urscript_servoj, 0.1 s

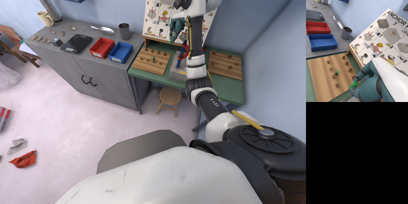R joints 51 20 97 30 -106 10, 596 -299 1038, 0 18 -98, 100 4 1, 3, tips 15 33 125, 16 58 126, 6 45 67, -10 41 59, -22 41 53. Torso joints 304. Base. Camera 89 -24 1384, 44 -16 -89, -30 -95 2
servoj([0.8986, 0.3406, 1.6908, 0.5263, -1.8477, 0.1688])
rq_move(248)
set_thumb([0.015, 0.033, 0.125])
set_index([0.016, 0.058, 0.126])
set_middle([0.006, 0.045, 0.067])
set_ring([-0.010, 0.041, 0.059])
set_little([-0.022, 0.041, 0.053])
set_torso([0.304])
set_base([0.000, 0.000, 0.0000])

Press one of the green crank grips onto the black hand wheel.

servoj([0.9066, 0.5435, 1.7654, 0.7489, -1.8994, 0.2652])
rq_move(255)
set_thumb([0.016, 0.041, 0.123])
set_index([0.017, 0.050, 0.124])
set_middle([0.006, 0.044, 0.067])
set_base([0.000, 0.000, -0.0001])
